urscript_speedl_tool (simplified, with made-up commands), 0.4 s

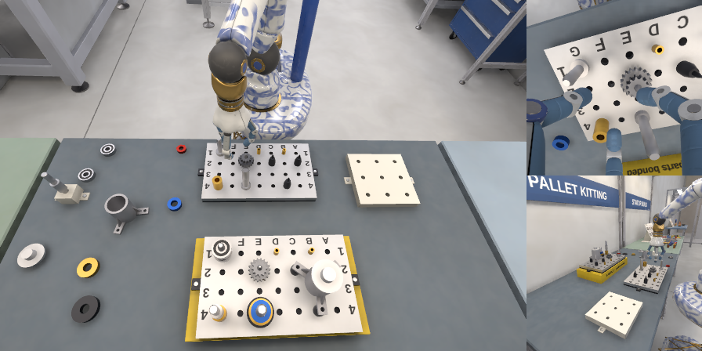R -54 553 444, 0 100 0, 74 0 -67, 54, tips 0 -35 146, 30 18 146, -30 17 147. Base. Camera 1525, 4 85 53, 100 -5 0

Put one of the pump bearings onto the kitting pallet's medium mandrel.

speedl(in_tool([-0.132, -0.183, -0.027, 0.00, 0.00, 0.00]), a=5)
rq_move(157)
set_thumb([0.000, 0.000, 0.000])
set_index([0.000, 0.000, 0.000])
set_middle([0.000, 0.000, 0.000])
set_base([0.000, 0.000, 0.000])
